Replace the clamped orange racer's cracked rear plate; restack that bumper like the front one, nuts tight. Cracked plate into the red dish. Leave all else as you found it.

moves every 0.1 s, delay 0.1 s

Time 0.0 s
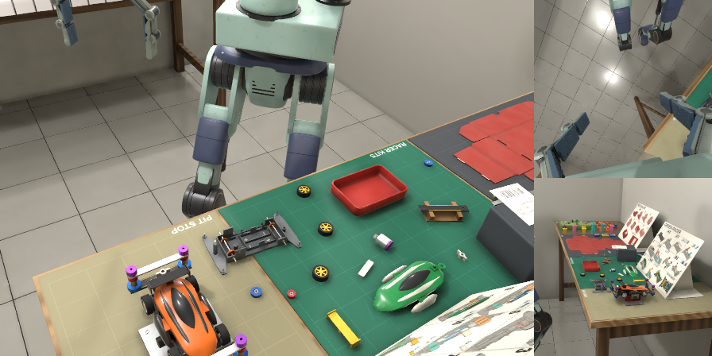C540 R438594446500600500598500478138e488474498

hold
B505500500
B517500500
B533500500
B546500500
B552500500
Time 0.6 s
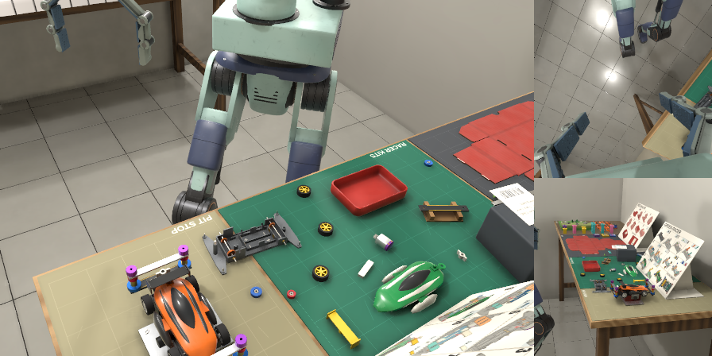C540 R435594433500600500598500478138e485474485

B551500500
B544500500
B530500500
B514500500
hold
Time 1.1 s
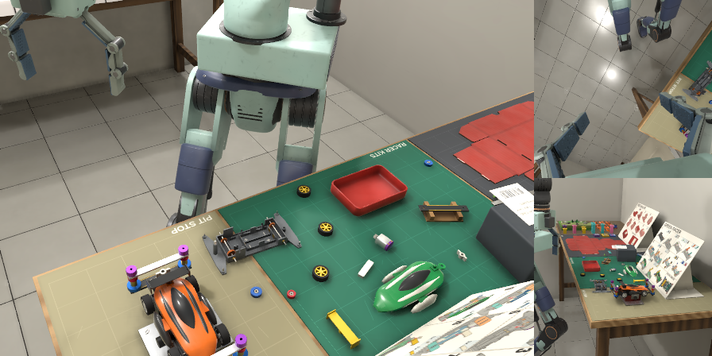C540 R430594414500600501598500478138e481474467

hold
hold
hold
hold
R506502492500497500460
R514505483500493500460
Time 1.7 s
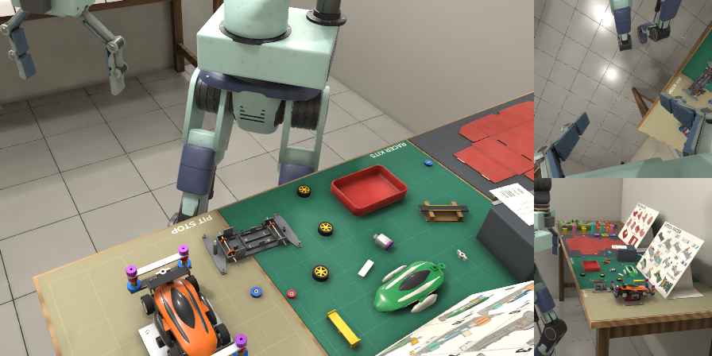C540 R431594414500600500598500479138e481474466

R522508472500490500460
R528509465500487500460
R530510461500485500460
R531511460500485500460
R532511460499485500460
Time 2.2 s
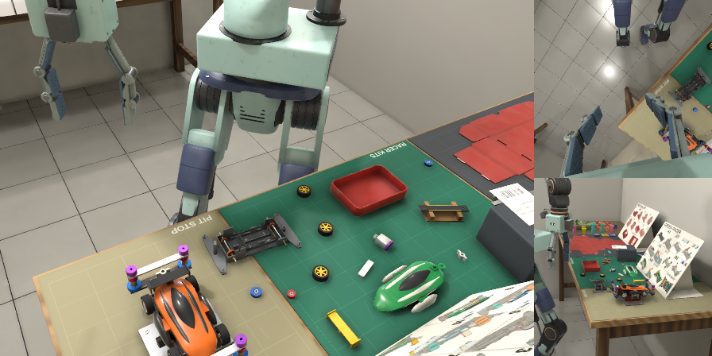C540 R445598397500600501600500501079e480476457

R531510461499485500460
R531510461499485500467
R531510461499485500500
R531510461499485500500
R531510461500485500500
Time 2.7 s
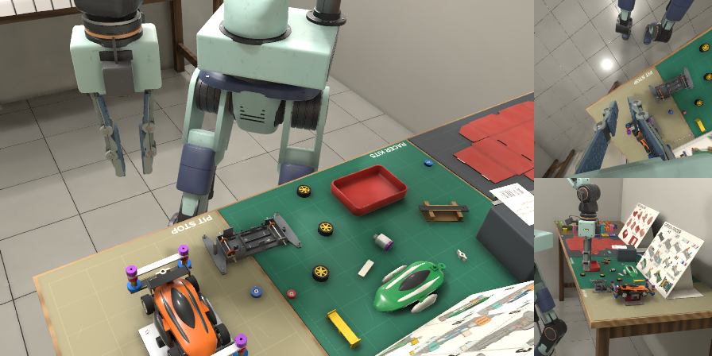C540 R461603379500600500596500527024e480481447

R531511461500485500500
R528510464499486500500
R522507472499490499500
R515505482499493500500
R507503491499496500500
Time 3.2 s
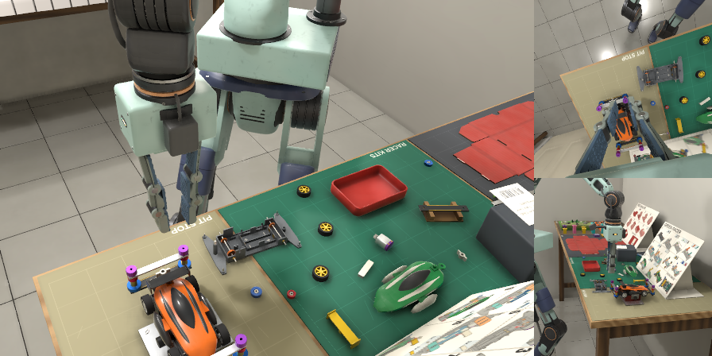C540 R478609359500600501586499551024e482490431

hold
hold
hold
R499507502
R498515503
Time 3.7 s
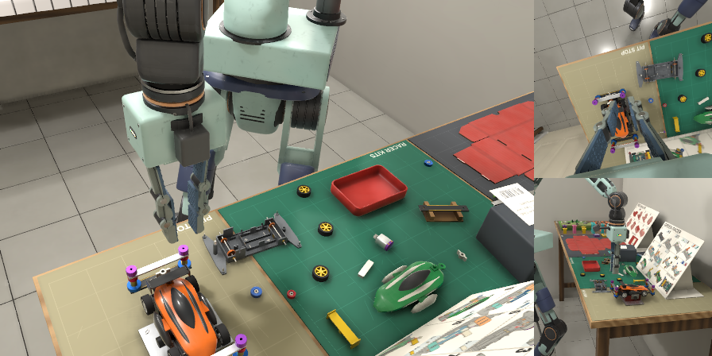C540 R480610358500600500585500553024e482490431

R497521504500501500500
R498523503
R499519502
R500514501
R500510500
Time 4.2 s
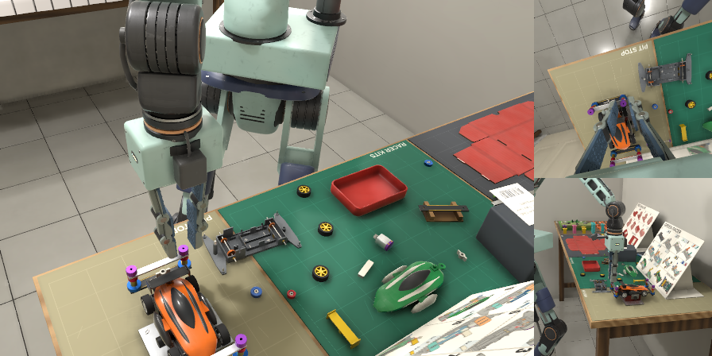C540 R479620360500600500585500553024e481494427

R500507500
R500504500
hold
hold
hold
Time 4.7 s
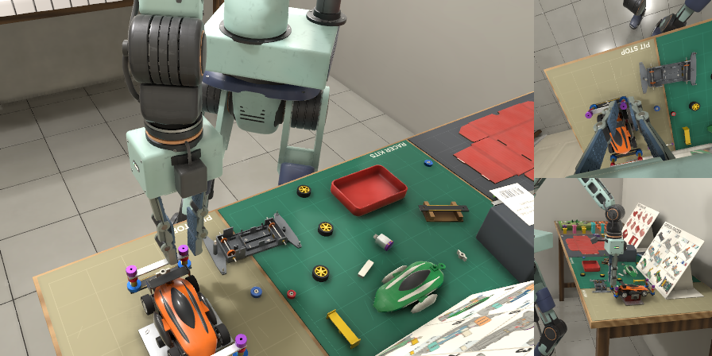C540 R478622360500600500585500553024e481495426

R500499500
R500496500500500500476
R500496500
hold
hold
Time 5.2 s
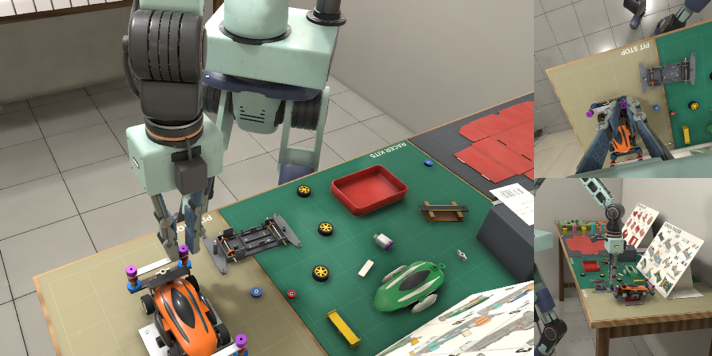C540 R479621360500600500585500553014e481494427

hold
hold
R500499499
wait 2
R500499499500478500500
R499499499500456500500
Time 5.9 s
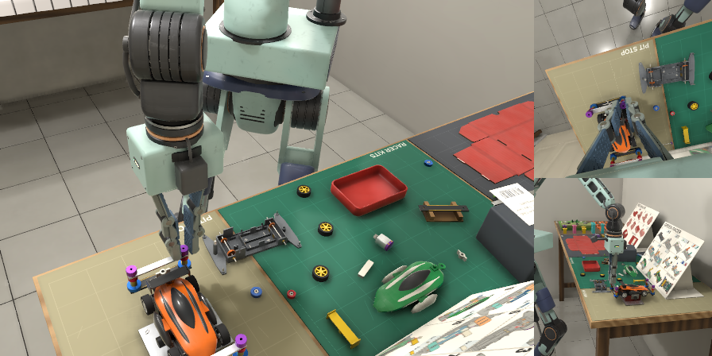C540 R479621360500600500583500556013e480494427

R500499499500448500500
R500499500500447500500
R500499500500447500500
R500500500500448500500
R500500500500448500500
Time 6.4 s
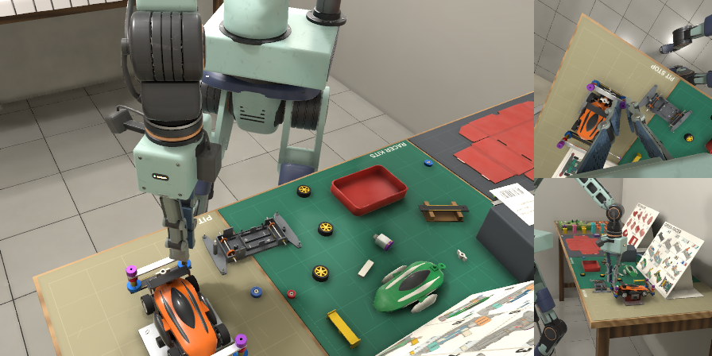C540 R479621359500600500501500600013e471496428

R500500500500452500500
R500500500500469500500
R500500501500489500500
hold
hold
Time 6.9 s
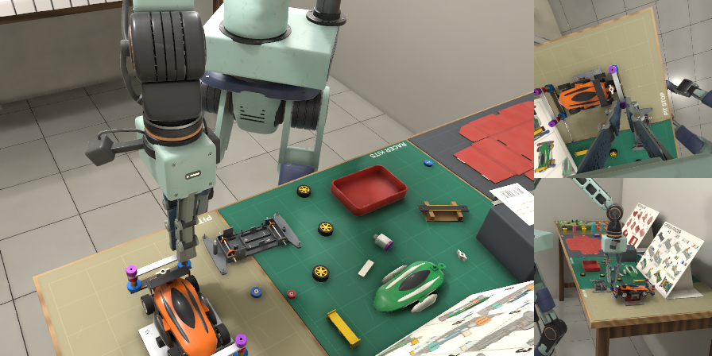C540 R479621359500600499447501585013e466498429

R500500501501500500510
R500500501501500500504
R501500499
R503499496
R499500494
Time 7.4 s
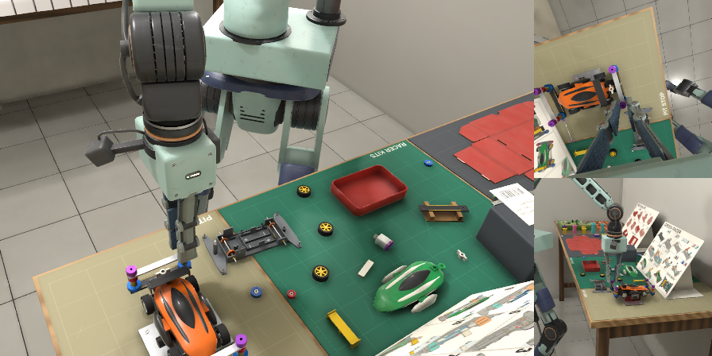C540 R479621359500600500447500585017e466498429

R492500492
R489500493
R491500499
R499500506
R508500509
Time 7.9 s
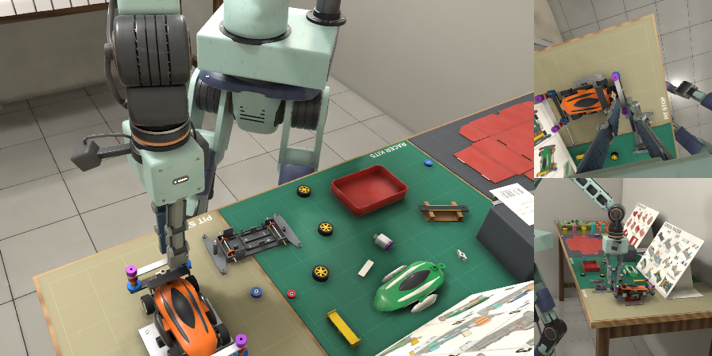C540 R476621358500600500447500585018e465499429

R514500510
R516500511
R514500507
R510500500
R501500494
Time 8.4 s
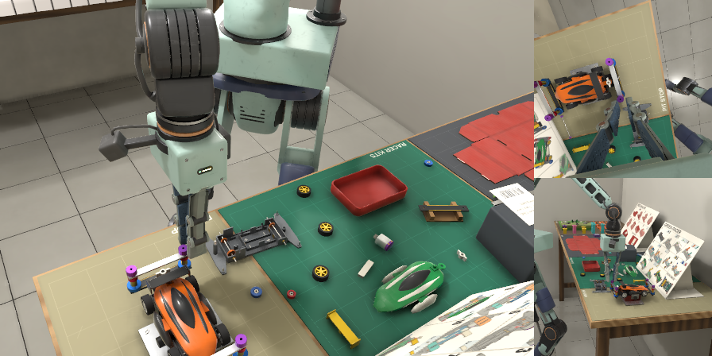C540 R482621361500600500447500585017e468497429

R491500491
R484500489
R483500488
R487500492
R491500499
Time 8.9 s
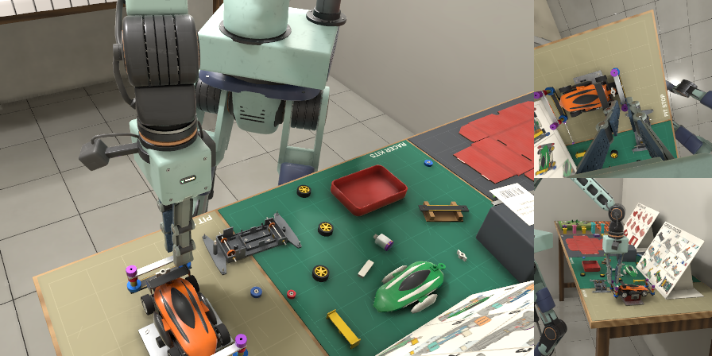C540 R476621357500600501447500585018e465500428

R499500506
R508500509
R514500510
R516500511
R514500507
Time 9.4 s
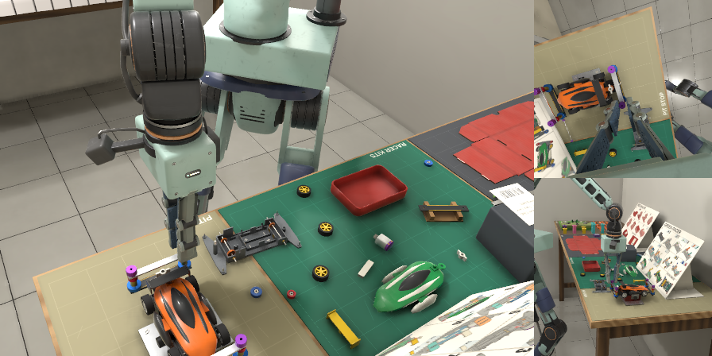C540 R480621361500600499447501585018e467497430

R509500500
R502500494
R492500491
R485500489
R483500487
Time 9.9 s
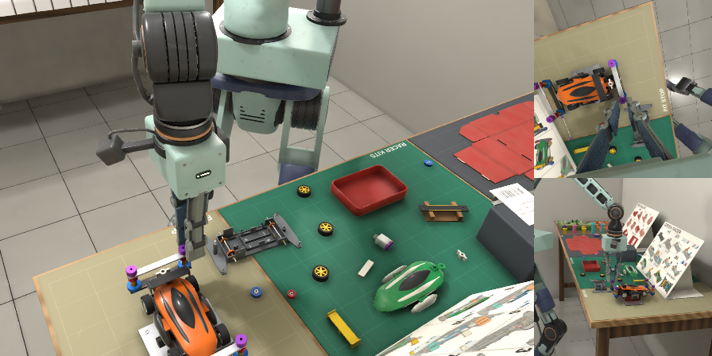C540 R479621359500600501447499585018e467499428

R486500492
R491500499
R499500506
R508500509
R514500510
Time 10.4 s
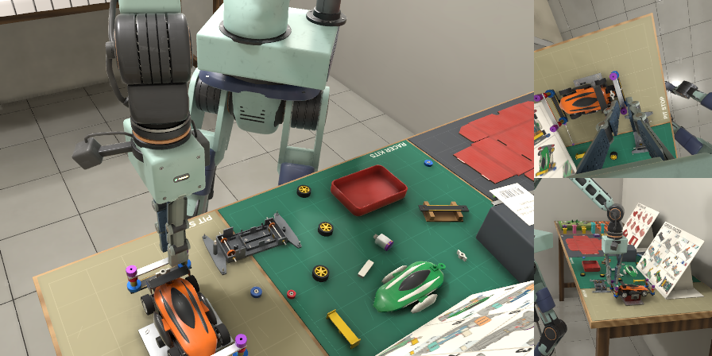C540 R476621358500600500447500585018e465499429

R516500511
R513500507
R510500500
R502500494
R492500491
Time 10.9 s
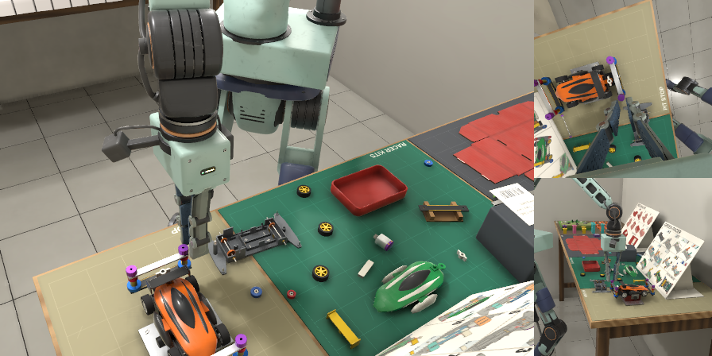C540 R483621361500600500447500585018e468497429

R484500489
R482500487
R486500492
R491499499
R499500506
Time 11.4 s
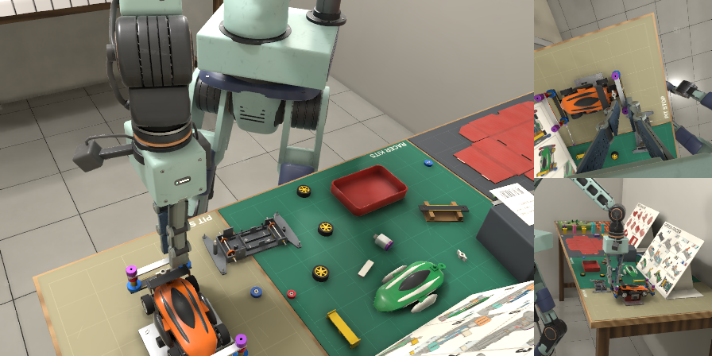C540 R476621357500600500447500585017e465500428

R508500509
R514500510
R516500511
R514500507
R509500500
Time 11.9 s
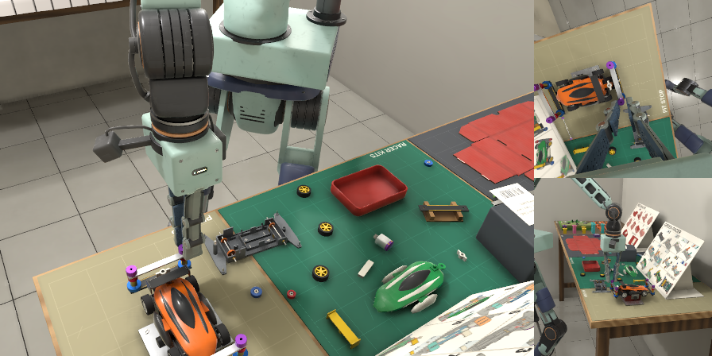C540 R481621361500600499447501585018e467497430

R502500494
R492500491
R485500489
R483500487
R486500492
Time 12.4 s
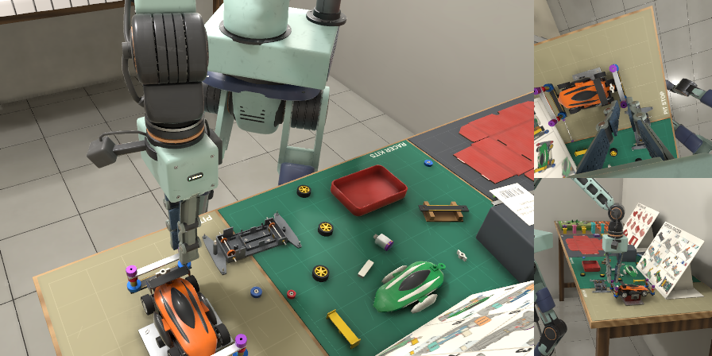C540 R478621359500600501447499585018e467499428

R490500499
R499500506
R508500509
R511500507
R508500503
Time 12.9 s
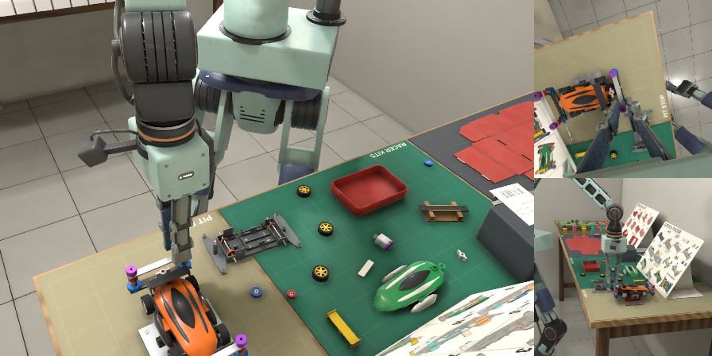C540 R478621359500600499447501585018e466498429

R503500499
hold
hold
hold
R500500500500523500504
R500500500500545500500
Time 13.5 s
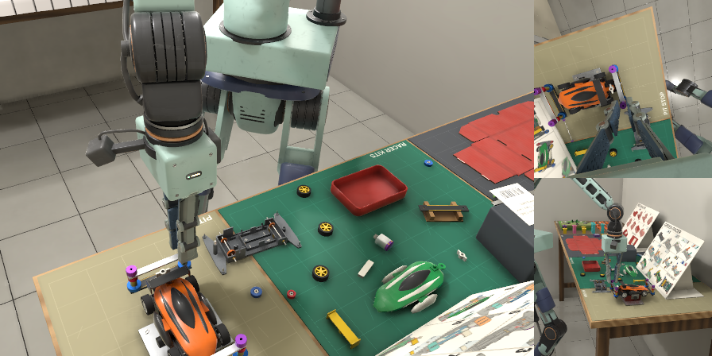C540 R479621359500600500451500587017e468498429

R501499500500554500500
R500499499500554500500
R500500500500554500500
R500500500500554500500
R500500500500554500500
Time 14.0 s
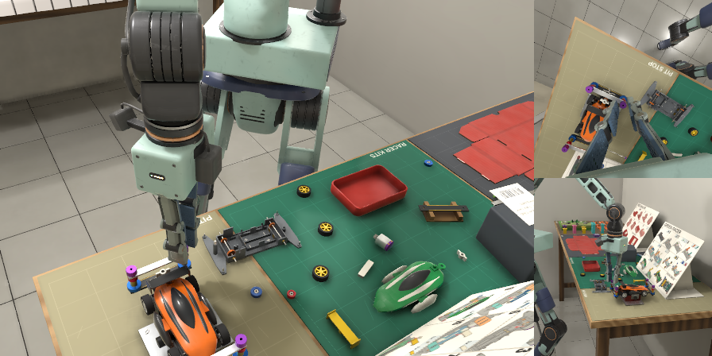C540 R479621359500600500538500592021e476495427

R500500499500554500500
R500500500500554500500
R500500500500555500500
R500500500500554500500
R500499499500554500500
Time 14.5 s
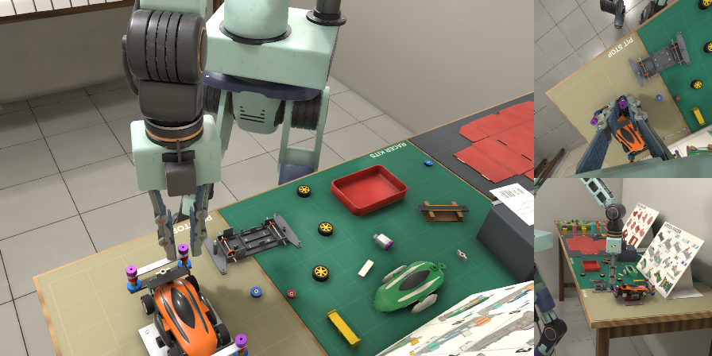C540 R479621359500600500600500506021e487494426

R500499500499554500500
R500500500499554500500
R500500500500554500500
R500500500500554499500
R500500500500555499500
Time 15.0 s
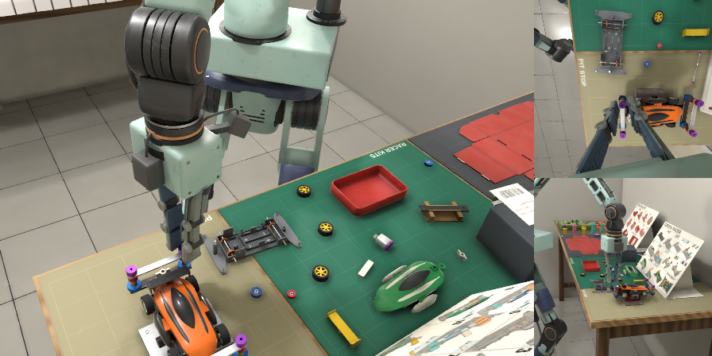C540 R479621359500600500557500418021e496494424

R500500500500554500500
R500500500500554500500
R500500501500553500500
R500501501500554500500e514504496
R501501500500553500500
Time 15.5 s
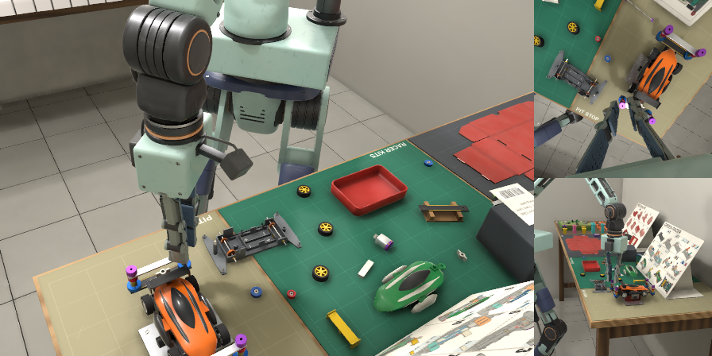C540 R479621359500600500468500405021e504495423

R500500499500555499500
R500499499500551499479
R500500500500532500500
R500500500500513501500
R500500501500503500500
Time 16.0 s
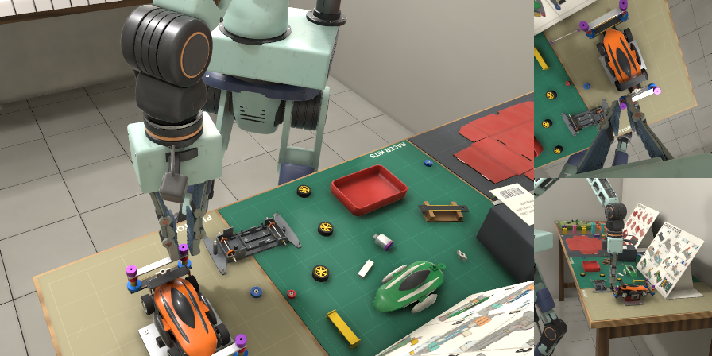C540 R479621359500600500406500466014e511497421

R500500501500497500500
R500500501500477500500
R500500501500456500500
R500500501500447500500
R499500500500444501500
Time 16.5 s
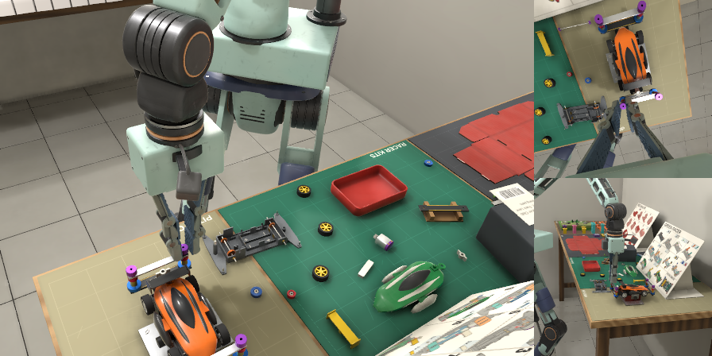C540 R479621359500600500421500438013e508496422

R499500500500444501500
R499500500500445501500
R499500500500444500500
R499499499500445500500
R499499499500444500500
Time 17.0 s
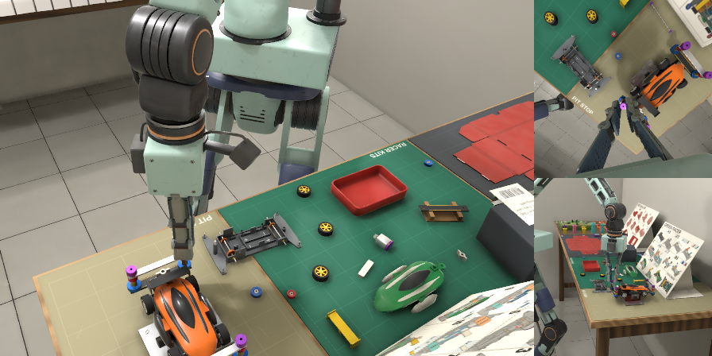C540 R479621360500600500524500403013e497494424

R499499499500445501500
R499499499500445501500
R499499498500445500500
R499500498500445500500
R500500498499445500500
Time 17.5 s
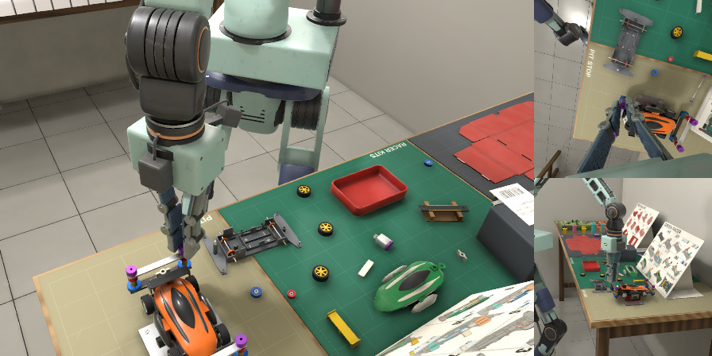C540 R479620360500600501596500472013e488493426

R500499498499444500500
R500499498499444500500
R500500498500445500500
R501500498500446500500
R501500498500445500500
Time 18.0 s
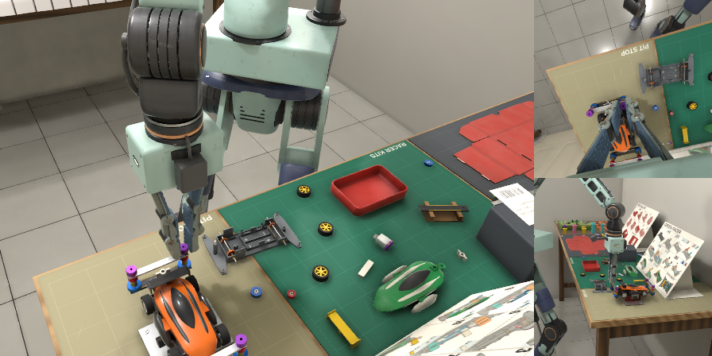C540 R479620360500600501573500569013e478494427

R501499499499444500500
R502499499499445499500
R502500499500444499500
R500501500501445500500
R500500500500444500500
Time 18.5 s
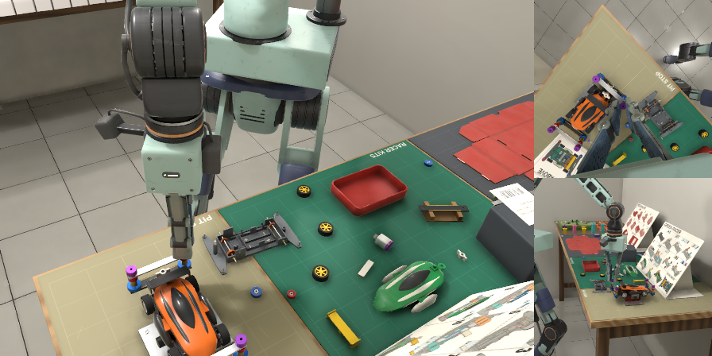C540 R479620359500600500477500597013e469497429

R500500500500444500500
R500500501500449500500
R500499500500469500500
R500498501500488500500
R500498500
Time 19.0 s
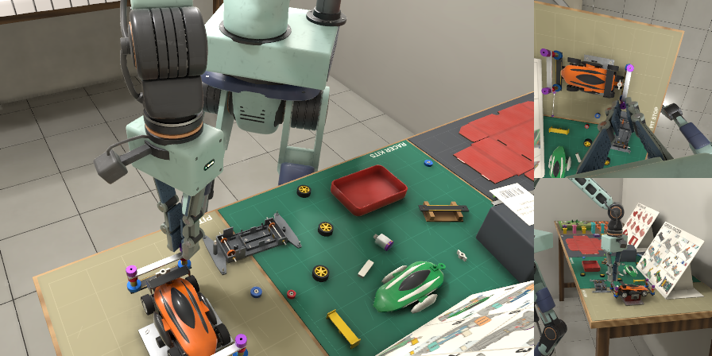C540 R479619359500600500414500550013e462500430

hold
hold
hold
R498493500
R494486500500503500500
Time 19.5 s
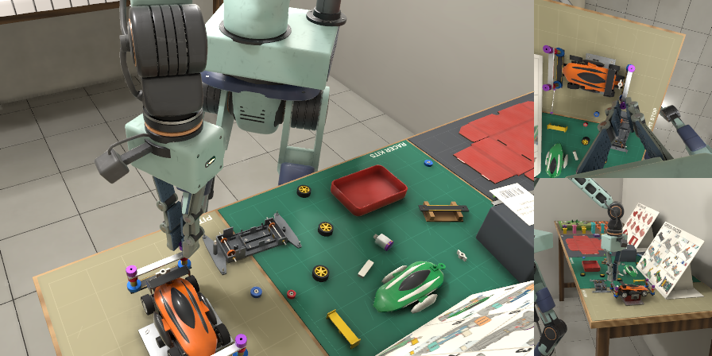C540 R479619359500600500413500550013e462500430

R483487501500516500500
R473493501500531500500
R467498501500540500500
R464500501500545500500
R464500501500546500500
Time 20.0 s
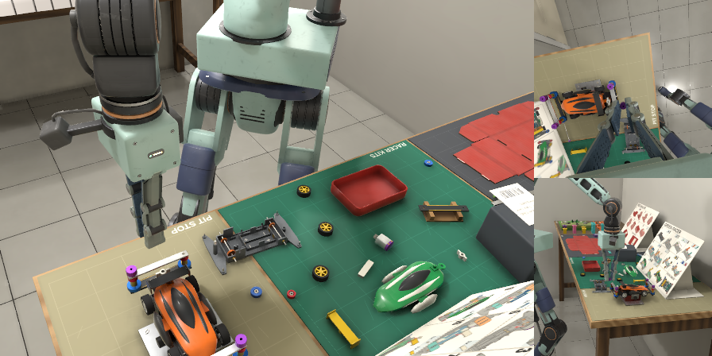C540 R466614359500600500447500585013e462497433

R466500501500545501500
R470504501500538501500
R476512500500528501500
R486528500500515500500
R495543500
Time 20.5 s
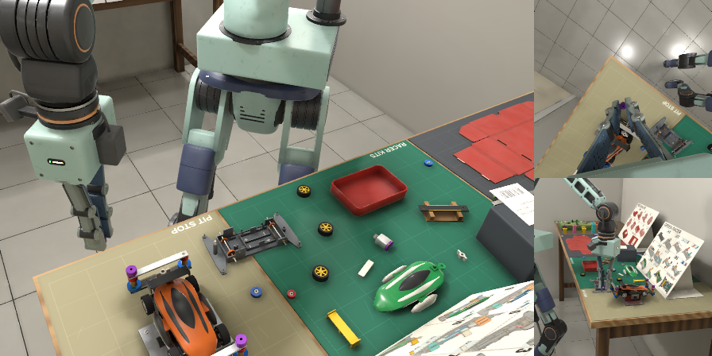C540 R450620359500600500515500599013e460501430

R499546500
R501539500
R501526501
R500515500
R500506500
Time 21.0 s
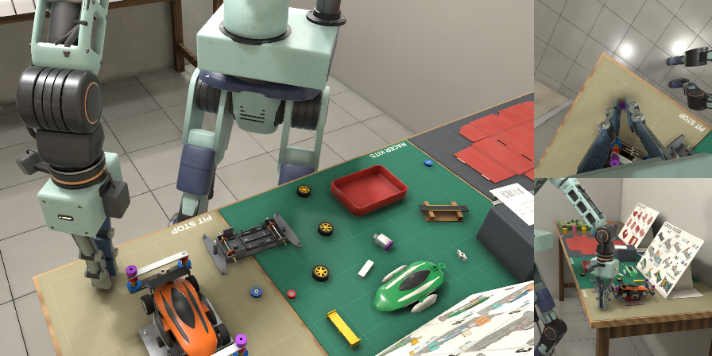C540 R450638359500600500515500599013e458509424

hold
hold
R500501500500501500510
R500501500500501500509
hold
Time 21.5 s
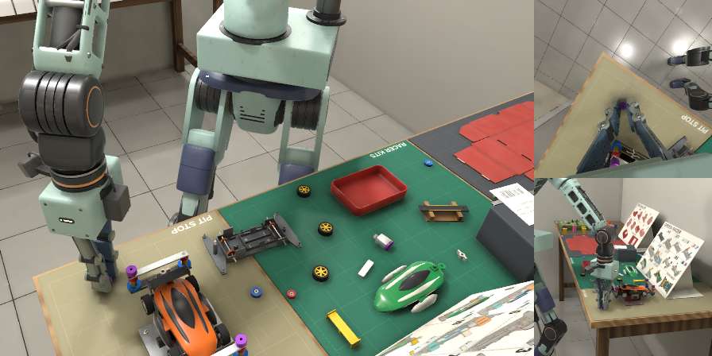C540 R450639359500600500516500599022e458510424

hold
R500494500
R500483500
R500469500
R500456500
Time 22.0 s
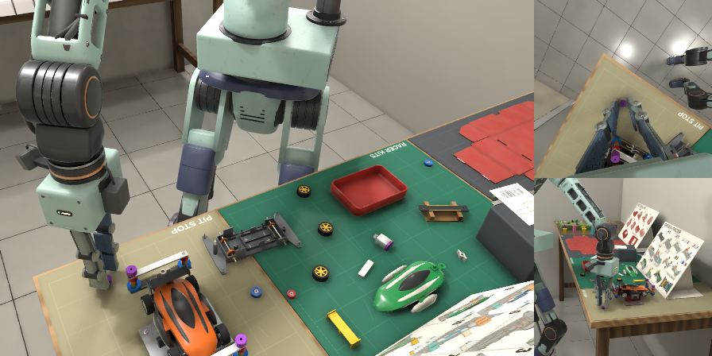C540 R450632359500600500516500599022e459506426

R503455498500506500500
R509464493500516500500
R517480487501529499503
R522492483501542499500
R523499482500546500500
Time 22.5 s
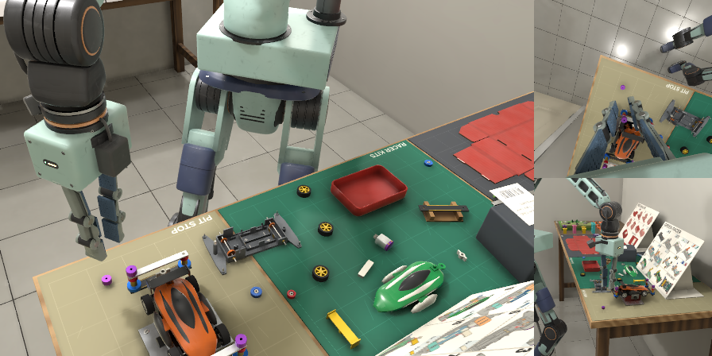C540 R456616354500600500554500584025e467499428

R521501484500542500500
R514500489500529500500
R505500495500513500500
hold
R500500500
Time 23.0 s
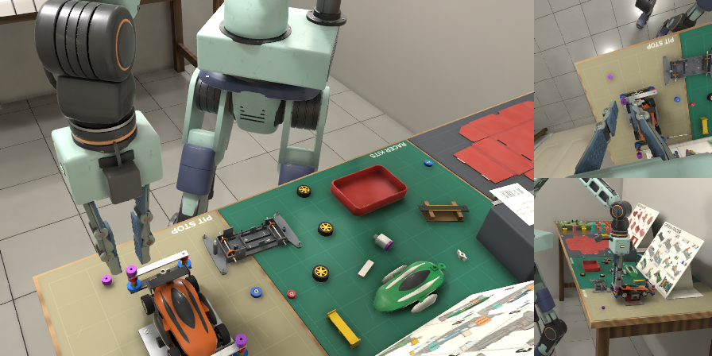C540 R463616350500600500585500553025e474500423

hold
hold
R500506500
R500511500
R501512500
R501509500
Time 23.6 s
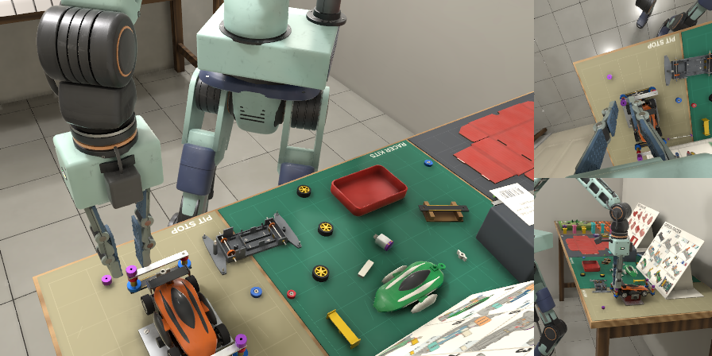C540 R463619350500600500585500553025e474501422

R500506500
hold
R500500500
R500500500500500500475
hold
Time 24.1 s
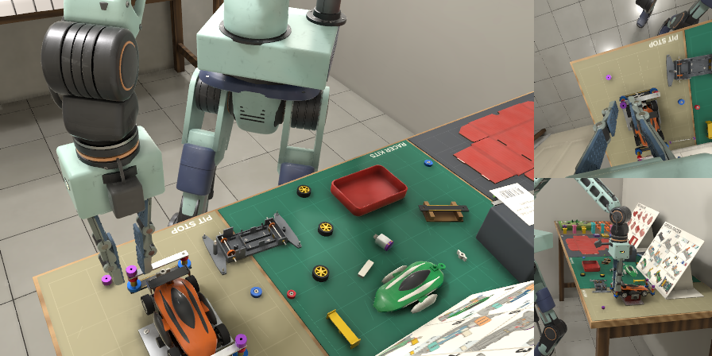C540 R463621350500600500585500553025e474502422

hold
hold
hold
hold
hold
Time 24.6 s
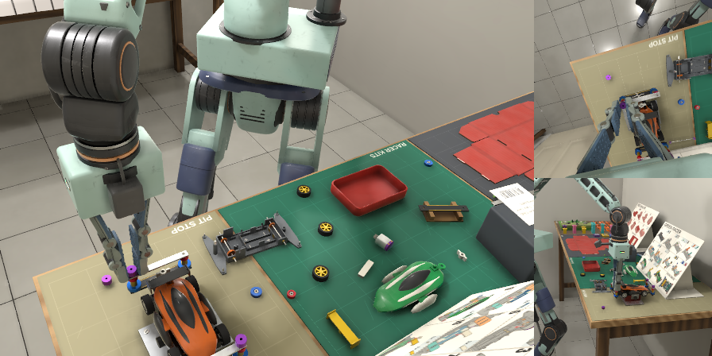C540 R463621350500600500585500553013e474502422

hold
R500499500500479500500
R500499500500457500500e483503506
R500500500500448500500
R500500500500447500500
R500500500500447500500
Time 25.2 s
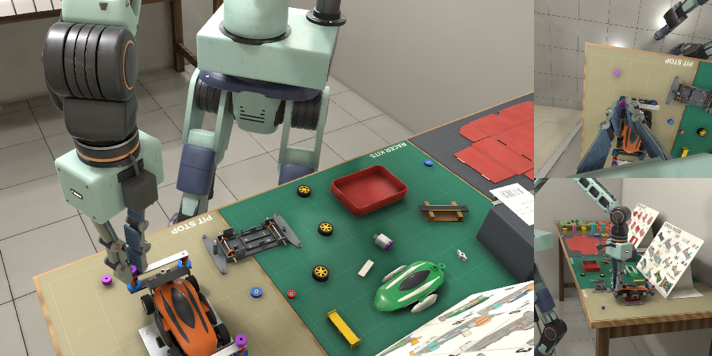C540 R463621350500600500539500592013e467504423

R500500500500449500500
R500500501500449500500
R500500501500452500500
R500500501500470500500
hold
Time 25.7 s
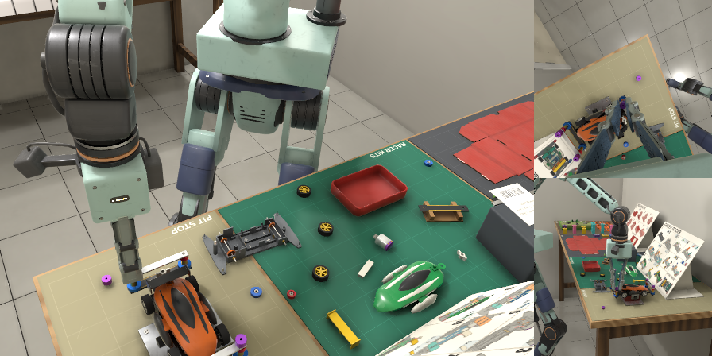C540 R463621349500600500456500590013e460506425

hold
hold
R500500501500500500510
R500500501500500500504
R501500499
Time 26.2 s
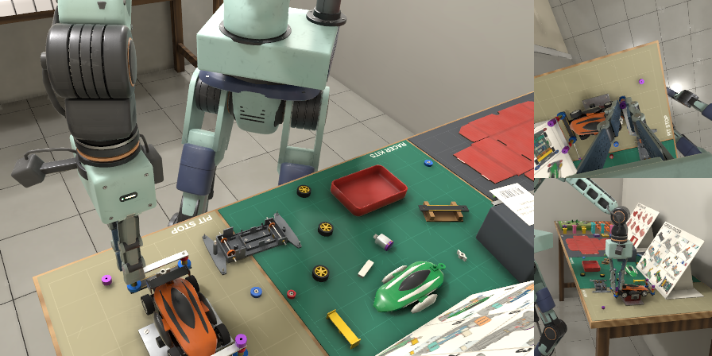C540 R463621350500600500447500585023e459506426

R503500496
R499500494
R491500492
R489500494
R491500500
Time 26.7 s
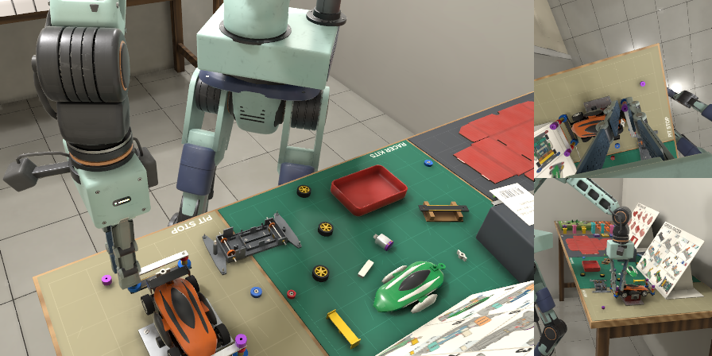C540 R461621347500600500447500585017e459508424

R499500506
R508500509
R515500511
R517500512
R514500508
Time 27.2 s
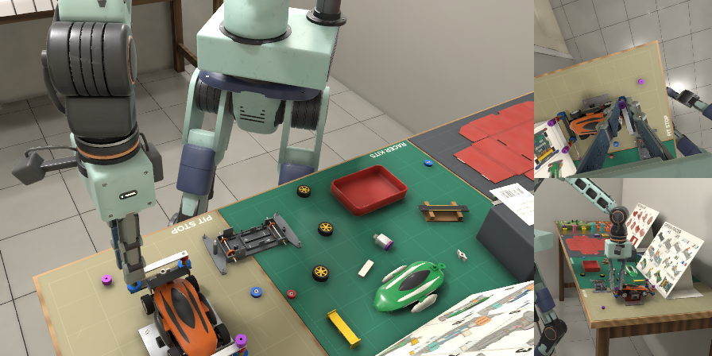C540 R464621350500600499447501585018e459505426

R509500500
R501500494
R492501491
R485501490
R483500488
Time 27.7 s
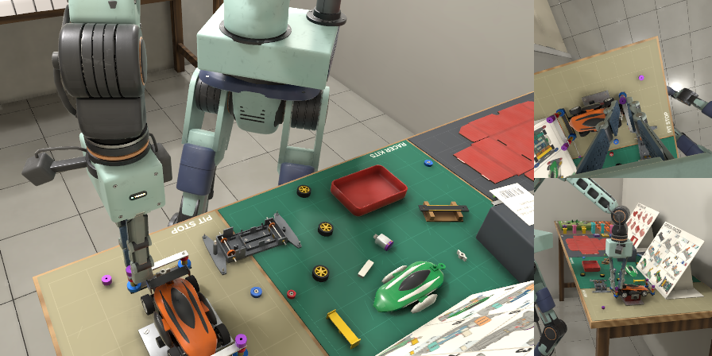C540 R463621349500600500447499585018e460507425

R487500493
R491500500
R498500506
R508500509
R516500511
